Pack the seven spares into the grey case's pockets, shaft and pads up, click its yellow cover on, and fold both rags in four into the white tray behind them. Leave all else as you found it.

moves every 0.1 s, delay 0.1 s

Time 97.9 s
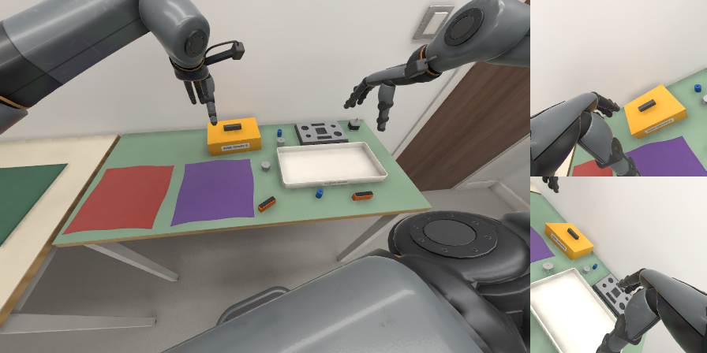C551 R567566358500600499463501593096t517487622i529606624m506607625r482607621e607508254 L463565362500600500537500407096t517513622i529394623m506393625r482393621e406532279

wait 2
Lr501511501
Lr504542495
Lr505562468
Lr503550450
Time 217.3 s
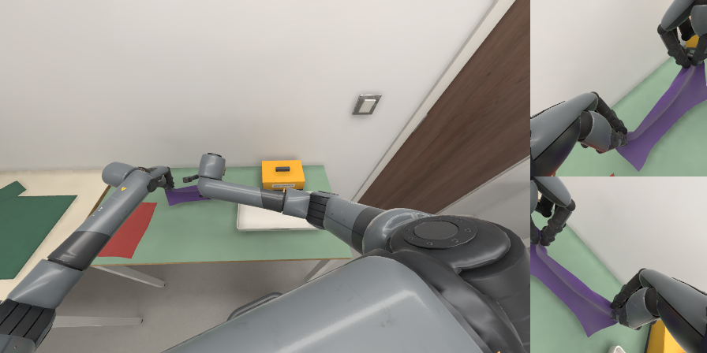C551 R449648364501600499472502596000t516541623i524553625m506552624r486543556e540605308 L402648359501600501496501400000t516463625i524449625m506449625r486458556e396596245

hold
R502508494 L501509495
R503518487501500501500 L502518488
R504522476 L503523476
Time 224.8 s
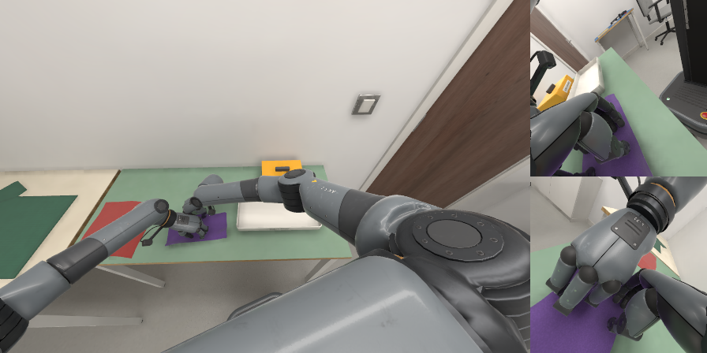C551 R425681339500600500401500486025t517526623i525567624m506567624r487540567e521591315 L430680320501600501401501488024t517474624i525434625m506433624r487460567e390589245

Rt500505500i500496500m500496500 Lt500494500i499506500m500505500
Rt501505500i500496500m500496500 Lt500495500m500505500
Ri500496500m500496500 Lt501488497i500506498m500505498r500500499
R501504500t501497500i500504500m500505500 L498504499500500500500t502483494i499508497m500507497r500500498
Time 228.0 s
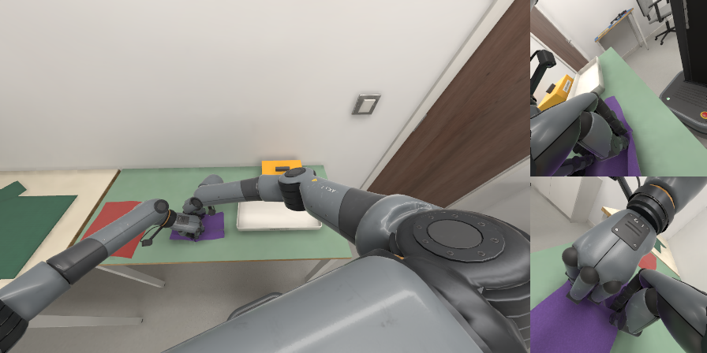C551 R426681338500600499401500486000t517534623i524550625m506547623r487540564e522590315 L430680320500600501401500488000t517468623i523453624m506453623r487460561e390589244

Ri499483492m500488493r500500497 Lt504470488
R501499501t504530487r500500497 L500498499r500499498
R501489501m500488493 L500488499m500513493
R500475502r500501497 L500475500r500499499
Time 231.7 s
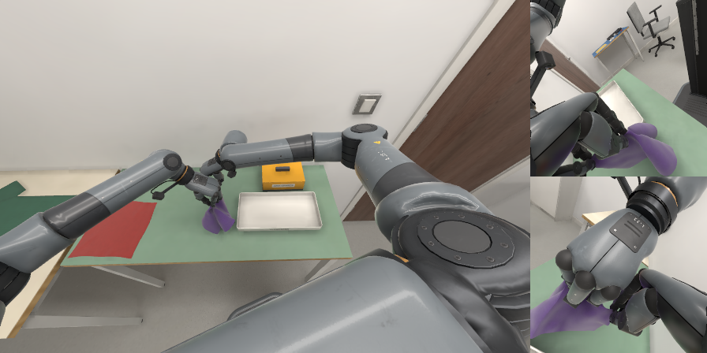C551 R451641353501600499400501501000t517535623i524550625m506546623r486543556e557570330 L454640334501600501400501503000t517467624i524452624m506453625r486458556e391576258

R480501480501511500500 L471501481500512500500
R480502481500511500500 L471502482500512501500e491493489
R482506487500512500500 L474506487499511500500e496495496
R486511495500511501500 L478512496499510500500
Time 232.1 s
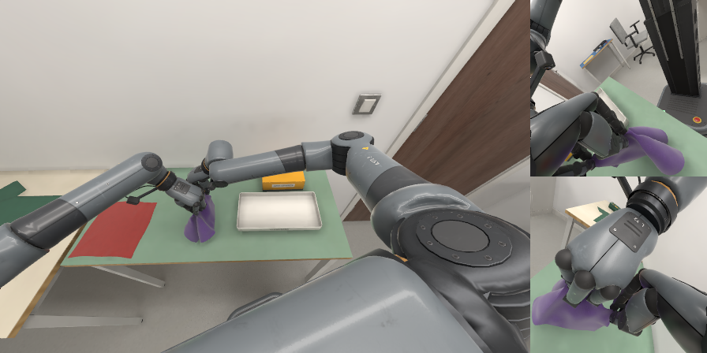C551 R440641344502600499402502519000t517535623i524550625m506546623r486543556e551575329 L439640325501600501402500521000t517467624i524452624m506453625r486458556e386574252

R495515508500507501500 L490519509499507501500
R504518519500503500500 L501522520
R508519523 L508524524
R508519522 L509524523
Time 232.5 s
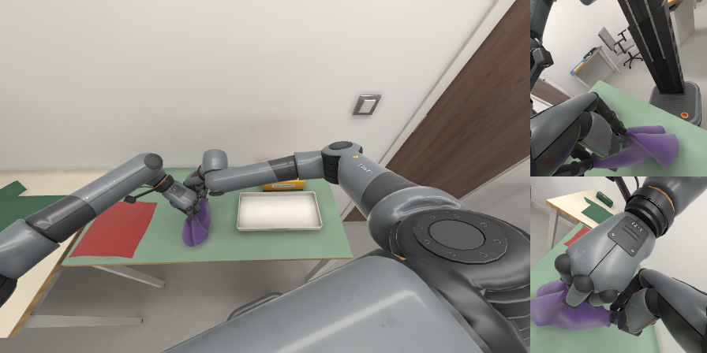C551 R437646345501600499405501530000t517535623i524550625m506546623r486543556e548580327 L434646327501600500405501532000t517467624i524452624m506453625r486458556e390577257

R507519519 L507525520501500500500
R505518517 L505525518
R505518516 L505526517
R505518515e495501499 L506526517
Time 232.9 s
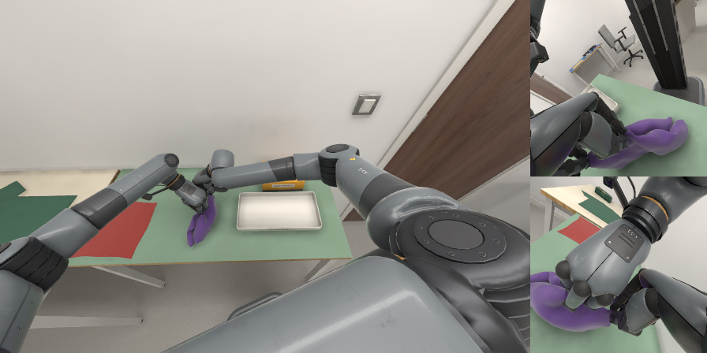C551 R440656355501600499405502530000t517535623i524550625m506546623r486543556e546581326 L437659337501600500405501532000t517467624i524452624m506453625r486458556e401582266

R505515513 L505522515
R504510510 L504516511
R502505505 L502509506
hold
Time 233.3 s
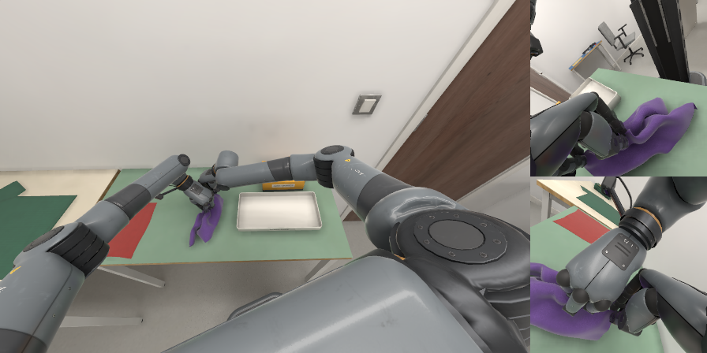C551 R442662360501600499405501530000t517535623i524550625m506546623r486543556e543582325 L439668342501600500405501532000t517467624i524452624m506453624r486458556e412585273

hold
hold
hold
hold
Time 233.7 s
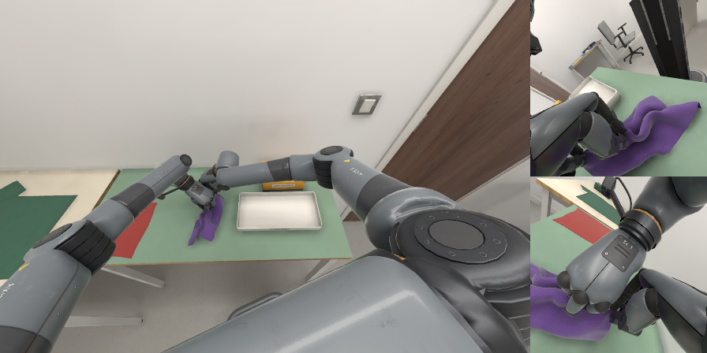C551 R442663361501600499405501530000t517535623i524550625m506546623r486543556e543582326 L439669343501600501405501532000t517467624i524452624m506453624r486458556e414585275

L500501499t503472489i499513494m500511493r500500501
L499500497t502483494i500502498m500500496r500501504
Lt500499499i501489501m500487499r500502508
R500500500 L498498496t500507500i501485501m500486500r500500507
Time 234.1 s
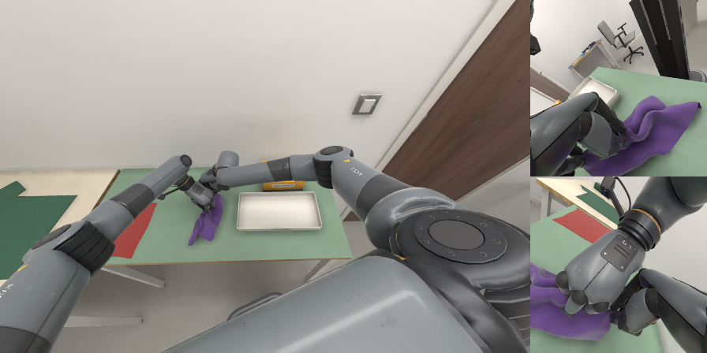C551 R442663361501600499405501530000t517535623i524550625m506546623r486543556e543582325 L439669343501600501405500532000t517466623i524450625m506452624r487458558e413585274

L496489492500499500500t500510501i501485500m500483501r500500506
L494481488500497500500t500507501m500490501r500501503e470492483
L492482485500491500500i500496500
L492488484500485499500i500499500m500500501
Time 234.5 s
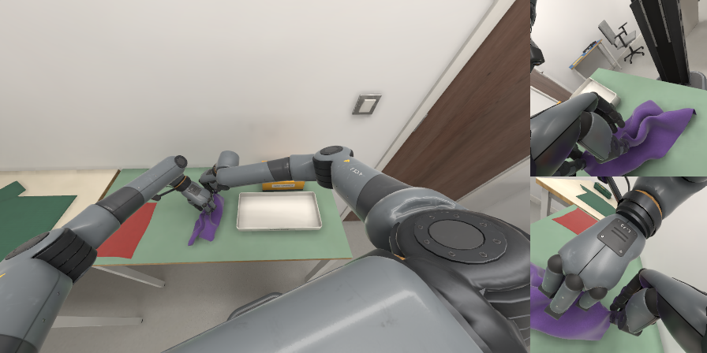C551 R442663361501600499405501530000t516535623i524550625m506546623r486543556e543582325 L438664340500600501405500530022t517473623i525434625m506434624r487459566e405584269

L493494485500482499500
L494498488500481500500m500501500
L494501489499481500500
L495502489500482499500
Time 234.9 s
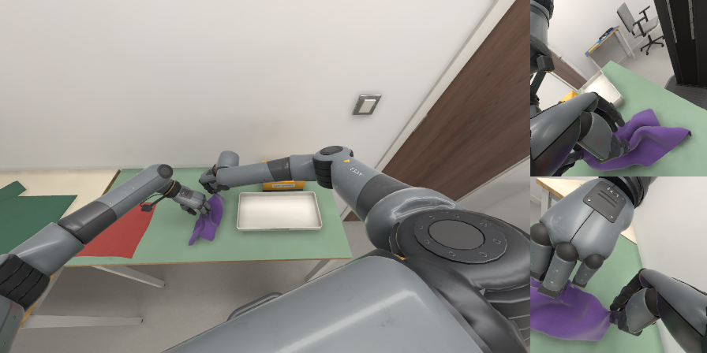C551 R442663361501600499405501530000t516535623i524550625m506546623r486543556e543582326 L435661334500600501400500508023t517473624i525433625m506433625r487460566e393583257

R501500500 L495504489500482499500
L495505489500481500500t500497500i500503500m500503500
L494505489500481500500i500502500m500501500e487496478
L495505489500482500500t501489497i500506498m500505498r500500498
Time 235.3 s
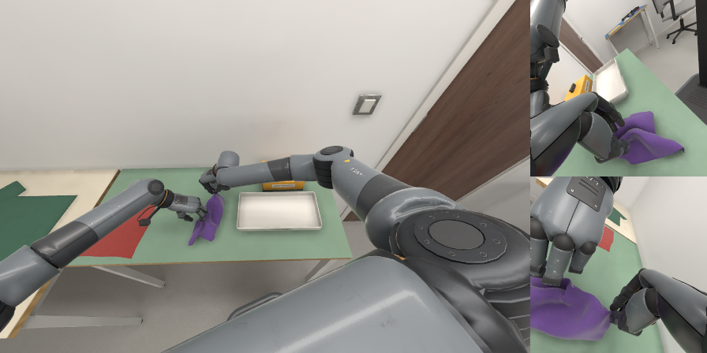C551 R442663361501600499405501530000t516535623i524550625m506546623r486543556e544582325 L432662329501600500403501476022t517473624i525434625m506435625r487460566e387583246

R499499500 L495506490500482500500t500499500i500501500m500501500r500500501
L495506490500481500500t500494498i500504499m500504499r500500499
L495507489500481500500t499503501i500499501m500500501r500500501
L495508489500481500500t500498500i500501500m500501500
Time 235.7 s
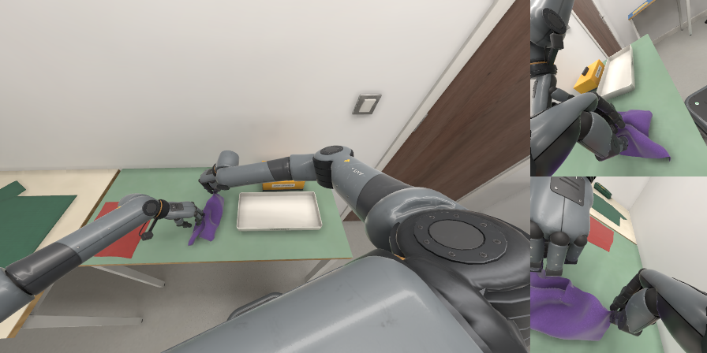C551 R442662361501600499405501530000t516535623i524550625m506546623r486543556e543582325 L430664325501600500413501450012t517467623i525438624m506438624r487460566e383581237

L496508490500481500500t501492498i500504499m500504499r500499498
L496507491500482500500t500502501i500500501m500499500r500500501
L497506491500484500500i500498501m500498501r500500501
L497505492501486501500
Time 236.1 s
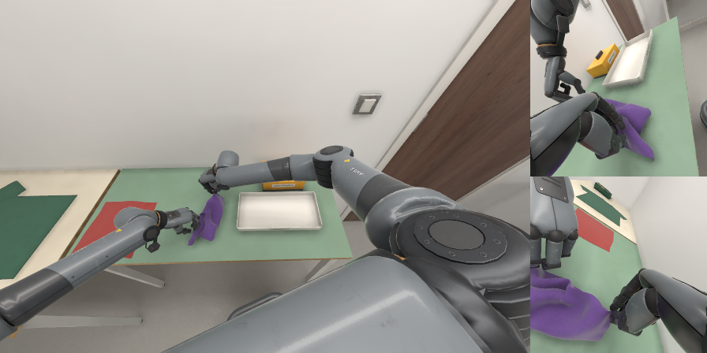C551 R442662361501600499405501530000t516535623i524550625m506546623r486543556e543582325 L428668320501600500431501428006t517462622i525440624m506440623r487459565e382582228

L497504494501489501500
L498504496500492500500
hold
L500501499
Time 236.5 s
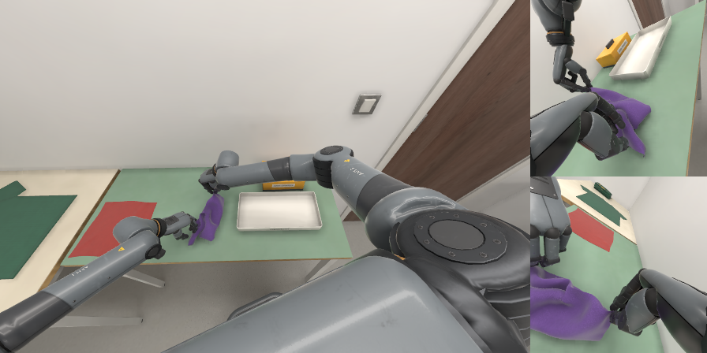C551 R442662361501600499405501530000t516535623i524550625m506546623r486543556e543582326 L427669318501600501443501418014t517468624i525437625m506438625r487460567e383586222

hold
hold
L500503499500496500500
L500507499500493500500
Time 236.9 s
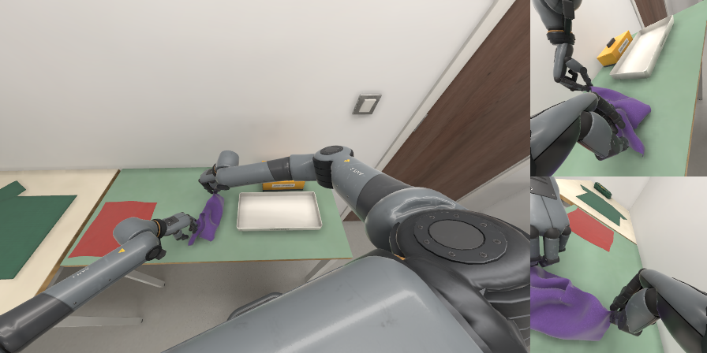C551 R442662361501600499405501530000t516535623i524550625m506546623r486543556e543582325 L427670317501600500445501417014t517468624i525437625m506438625r487460567e383586221

L500511499500490500500
L500512500501487500500
L501513499501487500500
L501514498500489500500
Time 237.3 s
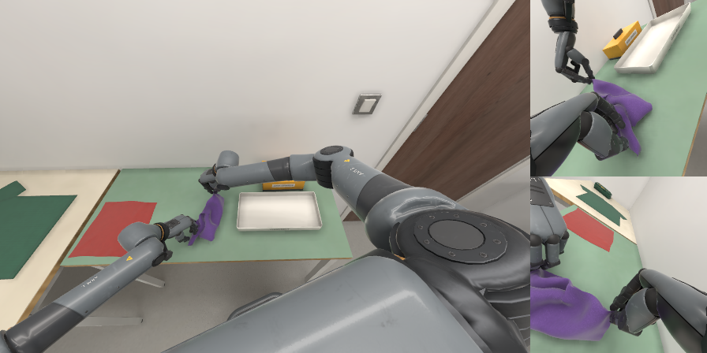C551 R442662361501600499405501530000t516535623i524550625m506546623r486543556e543582325 L426674317501600500457501409014t517468624i525437625m506438625r487460567e387593217

L501514499500493500500
L501513500501497500500
L501508500
L500504499500499501500
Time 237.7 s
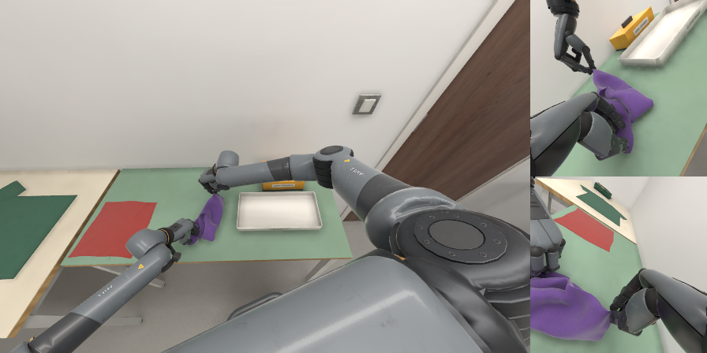C551 R442662361501600499405501530000t516535623i524550625m506546623r486543556e543582326 L427679317502600501468501405014t517469624i525437625m506438625r487460567e392599215

hold
hold
L498504500500501500500
L491503503499504500500
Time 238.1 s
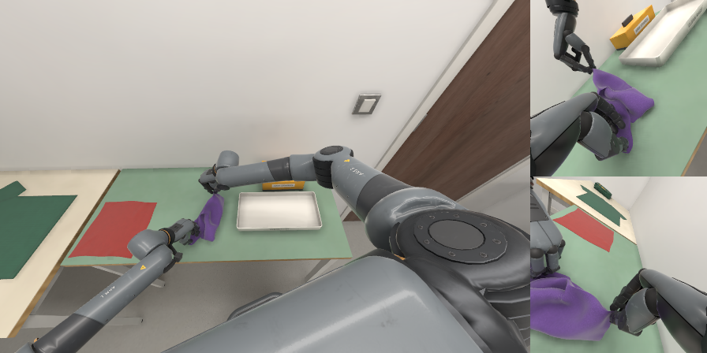C551 R442662361501600499405501530000t516535623i524550625m506546623r486543556e543582326 L427679317501600501469501405014t516469624i525437625m506438625r487460567e392600215

L484503507499507500500
R500501501 L479503510500509500500
L477502511500510500500t500501500i500500499
L476502512500510500500
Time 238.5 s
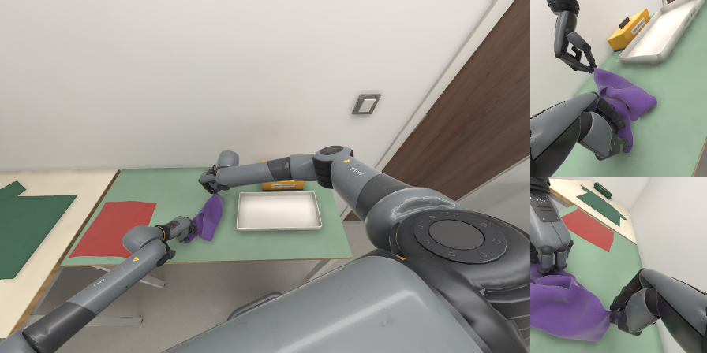C551 R442662361501600499405501530000t516535623i524550625m506546623r486543556e543582326 L422679320501600501460501408014t517468623i525438625m506438625r487460567e388594220

L477502514500510500500
L479502515499510500500
L480502516499510500500t499502501i500500501
L481502517500510500500t498502501
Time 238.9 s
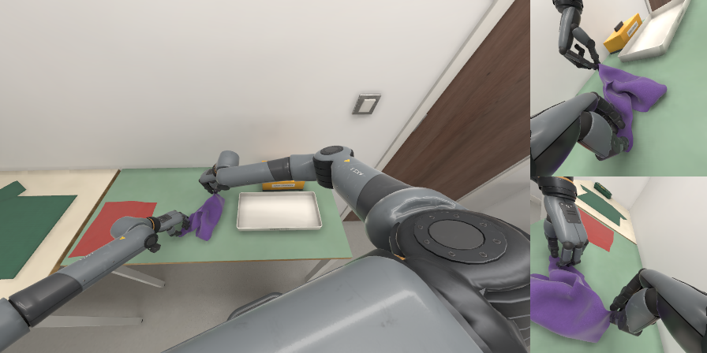C551 R442662361501600499405501530000t516535623i524550625m506546623r486543556e543582326 L413680326501600501447501415014t518468623i525438624m506438625r487460567e383585232

L482502518500510500500
L483502519500511500500t498502500
L484502521500511500500
L486502522500510499500t499503500
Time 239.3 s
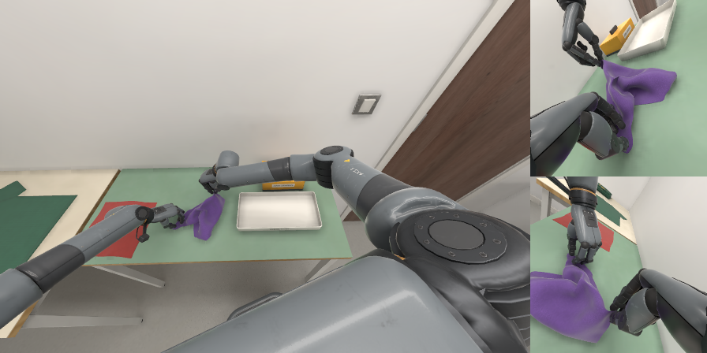C551 R442662361501600499405501530000t516535623i524550625m506546623r486543556e543582326 L405680334500600501435501424014t517468624i525438625m506438625r487460567e386585242

L487501521500510500500i500499500
L490502519500509500500
L492502515500507500500
L496501508
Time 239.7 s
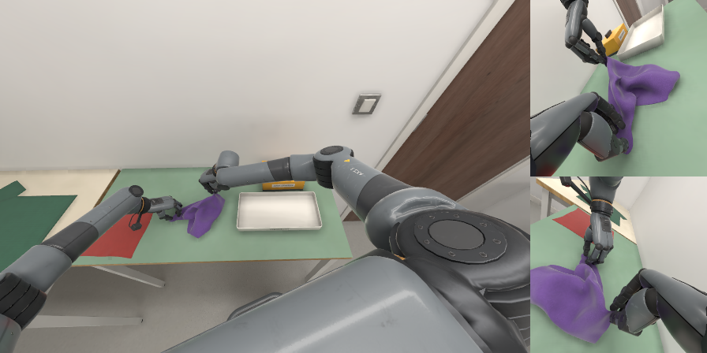C551 R442662361501600499405501530000t516535623i524550625m506546623r486543556e543582326 L400680342501600500425501434015t517470623i525438624m506438625r487460567e394588254

Lt499501501i500499500
hold
hold
L499493501501499500500t500501500
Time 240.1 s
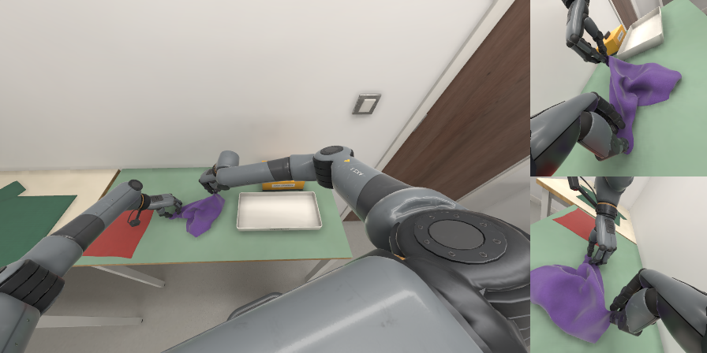C551 R442662361501600499405501530000t516535623i524550625m506546623r486543556e543582326 L399680344500600500423500436015t516469624i525438624m506438625r487460567e397588258

L500485501501496500500t500501500
L500485500500490500500t500499500
R500499499 L501491498500485500500t500502500i500498500m500497500
L502494498500482500500t500507500i501492500m500492500
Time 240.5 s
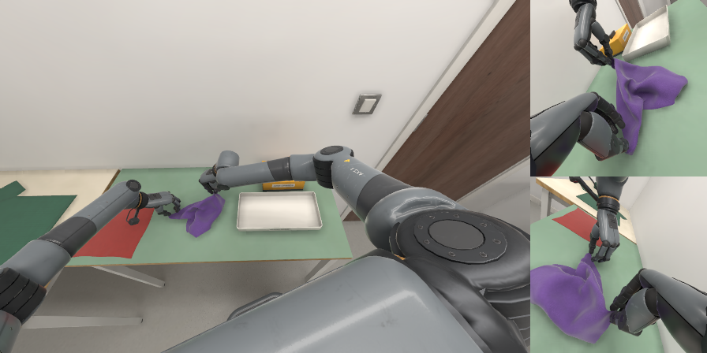C551 R442663361501600499405501530000t516535623i524550625m506546623r486543556e544582325 L399676344500600500428500430016t516470624i525437624m506438625r487460567e392586252

L503496499500482500500t500511500i501489500m500488500e488490487
L503497500501482500500i501491500e489489490
L502498500501481500500
L502499499500481499500
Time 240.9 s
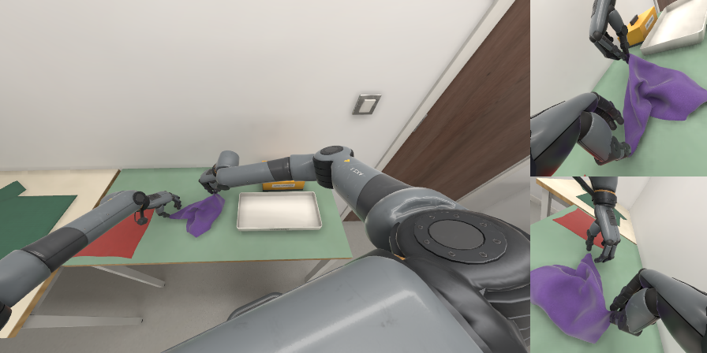C551 R442662361501600499405501530000t516535623i524550625m506546623r486543556e544582325 L400674344500600501449500414036t516479624i526427625m506427625r487460567e387582247

L502498499500482499500
L503499499501482500500
L503499500501481500500
L503499500500481500500
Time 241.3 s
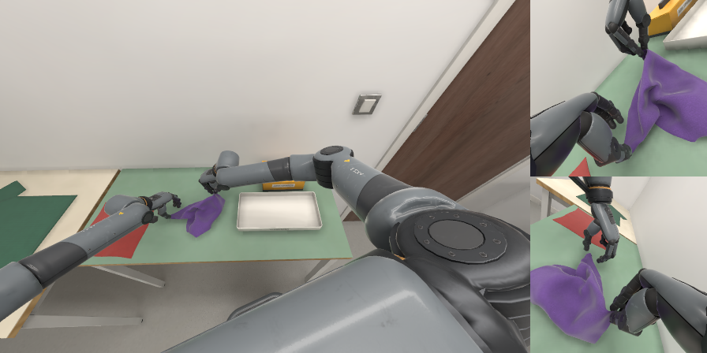C551 R442663361501600499405501530000t516535623i524550625m506546623r486543556e544582325 L401673344501600501474501403039t516481624i526425625m506425625r487460567e385583242

L503498500500481500500
L502499499501481500500
L502499499501482500500
L502499500500484500500
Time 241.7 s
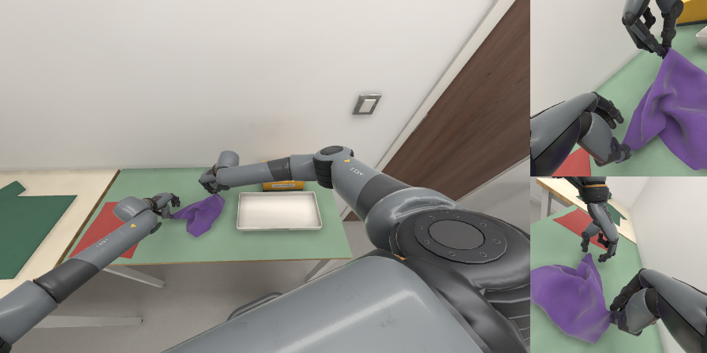C551 R442663361501600499405501530000t516535623i524550625m506546623r486543556e544582325 L402672344502600501503501400039t516481624i526425625m506425625r487460567e389592236

L501499500500486500500
L501499500501490501500
L501500500500493501500
L501500500500496500500
